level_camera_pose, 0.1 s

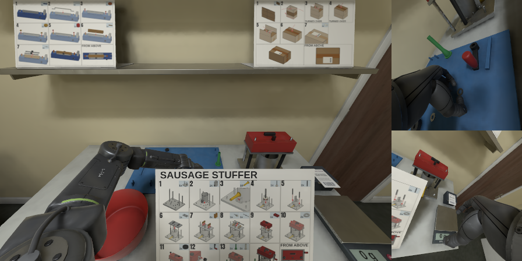R 454 279 155, -1 100 0, 50 0 87, 38, tips 13 5 105, 13 74 105, 6 36 62, -9 34 55, -18 33 50. L 10 641 522, 0 100 0, -70 0 -71, 15, tips 14 -20 90, 14 -59 91, 5 -37 63, -9 -34 55, -18 -33 50. Base. Head 30 31. Camera 654, 0 52 85, 100 0 0
R613570289499600500550500587038t500500500i500500500m500500500r500500500l500500500 L503660381500600500430500429015t500500500i500500500m500500500r500500500l500500500 B500500500 E500500

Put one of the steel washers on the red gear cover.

R613570289499600501550500587038 L503661381500600500430500429015m501500500 E499500
